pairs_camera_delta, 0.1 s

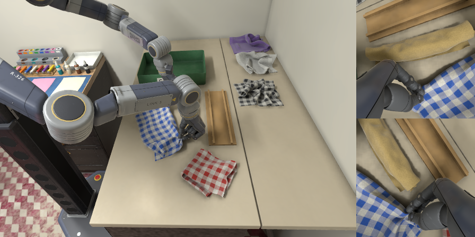R 17 62 805, -45 69 57, 83 8 56, 0, tips 14 40 125, 24 50 126, 6 51 125, -10 43 56, -22 42 51. L -46 -65 938, -39 81 44, -87 -18 -46, 0, tips 15 -40 125, 23 -46 124, 7 -52 126, -10 -43 56, -22 -42 50. Base. Camera 641, -7 -72 -70

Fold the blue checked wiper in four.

R: position x=-8 y=-11 z=-14 rotation rx=+1.7 ry=+3.0 rz=-2.5 thumb thumb_x=+4 thumb_y=+20 thumb_z=-7 index index_x=-3 index_y=-10 index_z=-4 middle middle_x=+0 middle_y=-8 middle_z=-4 ring ring_x=-1 ring_y=-1 ring_z=+0 little little_x=+0 little_y=+0 little_z=+1 | L: position x=-8 y=-10 z=-13 rotation rx=+1.1 ry=+2.7 rz=-3.6 thumb thumb_x=+1 thumb_y=-19 thumb_z=-7 index index_x=-2 index_y=+6 index_z=-3 middle middle_x=-2 middle_y=+10 middle_z=-4 ring ring_x=+0 ring_y=+0 ring_z=+0 little little_x=+0 little_y=+0 little_z=+0 | base forward=+0 left=+0 turn_left=+0.0
